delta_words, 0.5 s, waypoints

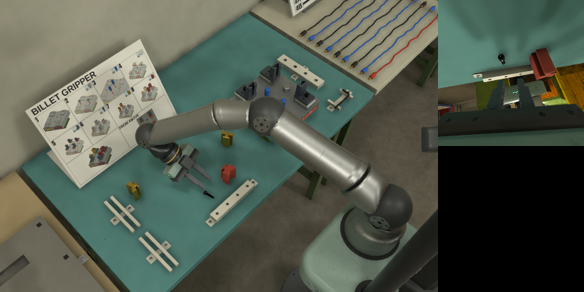R -44 1181 680, 70 64 -30, 52 -17 84, 23. Base. Camera 1251, 0 82 57, 100 0 0

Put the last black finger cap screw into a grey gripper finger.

R left 4 down 16 near 4 tipnear 1 ccw 1 B500500500
